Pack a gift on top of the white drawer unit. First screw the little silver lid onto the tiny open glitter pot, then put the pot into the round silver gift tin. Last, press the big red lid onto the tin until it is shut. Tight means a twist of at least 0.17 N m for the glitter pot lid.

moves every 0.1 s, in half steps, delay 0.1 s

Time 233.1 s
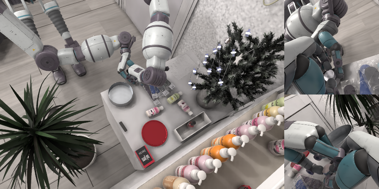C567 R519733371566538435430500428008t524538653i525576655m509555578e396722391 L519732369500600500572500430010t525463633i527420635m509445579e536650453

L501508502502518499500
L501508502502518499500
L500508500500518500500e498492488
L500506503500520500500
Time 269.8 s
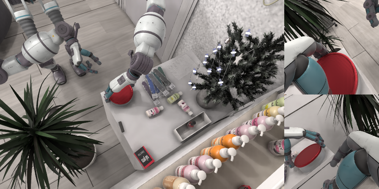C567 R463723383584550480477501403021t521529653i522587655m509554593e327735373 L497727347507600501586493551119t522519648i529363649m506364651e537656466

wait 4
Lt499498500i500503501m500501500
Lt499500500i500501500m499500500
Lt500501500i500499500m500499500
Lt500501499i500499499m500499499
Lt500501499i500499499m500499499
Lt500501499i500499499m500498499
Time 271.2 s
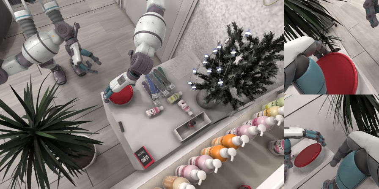C567 R463723383584550480477501403021t521529653i522587655m509554593e328735373 L497727347507600501586493551119t522527644i530356644m506357646e537656466

L500496500t500501499
L500490500t500501499
L500482500498500501500
L500474500500500503500
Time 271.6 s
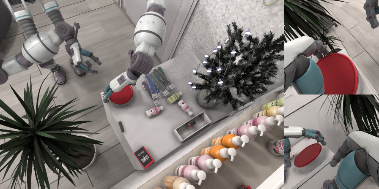C567 R463723383584550480477501403021t521529653i522587655m509554593e328735373 L497725347507600501586493551119t522529642i530355644m506355645e537656466

L500472500499500506500
L500474497497500510500
L502482499497500510500
L500488500497500510500
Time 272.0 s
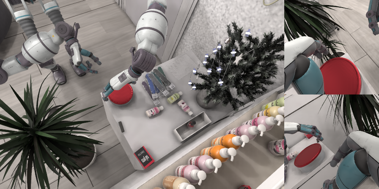C567 R463723383584550480477501403021t521529653i522587655m509554593e327735373 L497720347502600499586498551119t522529642i530355644m506355645e538655467

L500492500
L500496500500500503500
hold
hold
Lt500497502i500503502m500503502
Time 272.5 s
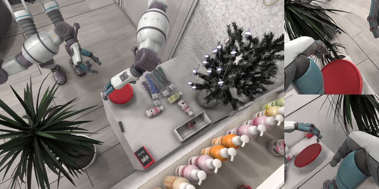C567 R463723383584550480477501403021t521529653i522587655m509554593e327735373 L497718347499600499586502551119t522529642i530355644m506355645e538656468

Lt500493505i500507505m500507505
Lt500490507i500510507m500510507
Lt500490506i500511507m500511507
Lt500493504i500511506m500511505
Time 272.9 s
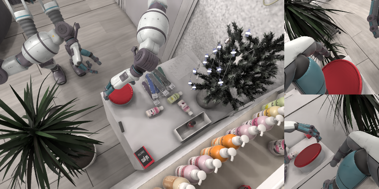C567 R463723383584550480477501403021t521529653i522587655m509554593e327735373 L497718347499600499586502551119t521522648i530363649m506363651e538656468

Lt500494503i500511504m500511503
Lt500493503i500511502m500511501
Lt500491503i500510501m500511500
Lt500490502i500505500m500505500
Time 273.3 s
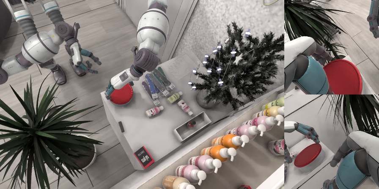C567 R463723383584550480477501403021t521529653i522587655m509554593e327735373 L497718347499600499586502551116t521513652i530377655m506377655e538656468

Lt500491501i500503500m500504500
Lt500496500
Li501500500m500501500
Lt500496501i500504501m500502500
Lt500500499i500501500m500501500
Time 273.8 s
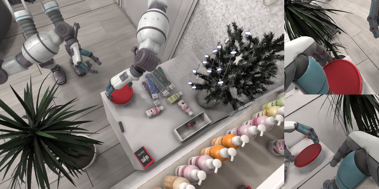C567 R463723383584550480477501403021t521529653i522587655m509554593e327735373 L497718347499600499586502551101t521504654i530382655m506382654e538656468

Lt500499500
Lt500494500i500503500m500502500
Lt500499500i500499500m500499500
Lt500501500
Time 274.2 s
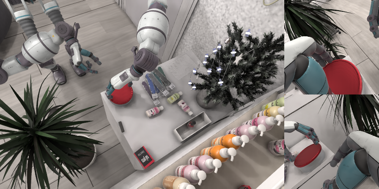C567 R463723383584550480477501403021t521529653i522587655m509554593e327735373 L497718347499600499586502551097t521501654i530384655m506383654e538656468

hold
L500504500
L500514500
L500522500
L500524500
